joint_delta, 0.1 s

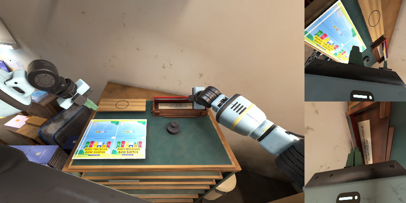R joints 82 16 -74 67 37 -51 -47, 711 -69 971, 72 20 -67, -64 -17 -74, 1. L joints 60 80 -38 123 85 -76 -81, 425 363 1065, 36 -21 -91, 78 -46 42, 0. Torso joints 491. Base. Head 15 41. Camera 130 22 1423, 73 19 -66, 26 -97 0

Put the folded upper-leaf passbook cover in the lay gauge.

R471505494505440541539499 L500501501501501500500500
